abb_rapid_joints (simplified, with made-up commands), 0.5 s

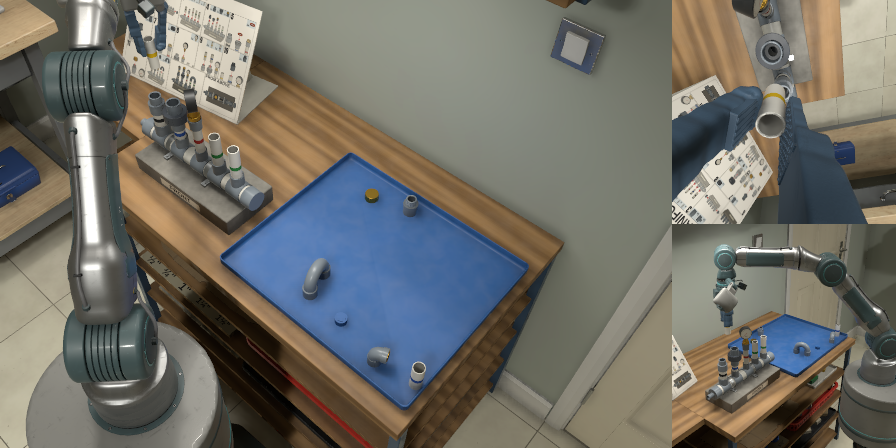R joints -44 35 54 0 91 -15, 492 446 361, 0 0 -100, -86 51 -1, 20. Torso joints 96. Base. Camera -138 -607 1209, 48 40 -78, 65 -76 1
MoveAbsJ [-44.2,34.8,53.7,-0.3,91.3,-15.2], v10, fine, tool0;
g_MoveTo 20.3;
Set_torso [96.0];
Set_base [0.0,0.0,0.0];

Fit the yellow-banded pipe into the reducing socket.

MoveAbsJ [-46.3,39.3,59.1,-0.3,81.3,-13.6], v200, fine, tool0;
g_MoveTo 0.0;
